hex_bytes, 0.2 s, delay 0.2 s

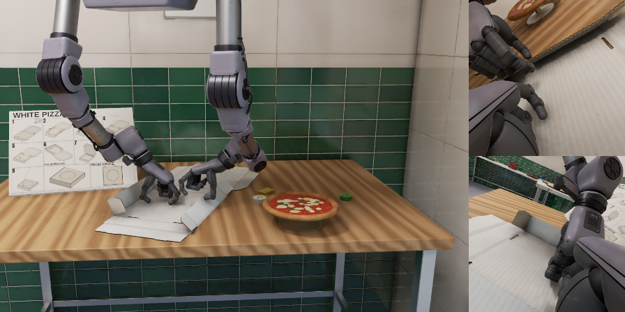R -117 470 1342, -24 95 -22, -96 -20 19, 30, tips 14 16 109, 24 79 112, 5 44 74, -11 40 66, -27 37 59. L -236 502 1376, -9 100 -1, -100 -9 1, 36, tips 16 -13 112, 24 -84 110, 5 -44 74, -11 -40 67, -27 -37 60. Base. Camera 506, 0 24 97, 100 0 0

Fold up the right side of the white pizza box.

7FD7FD7FE800800800ADE8008008008008008008008008008008008008008008008008008008008008009BA8008008007FE818802800800800800800800800800800800800800
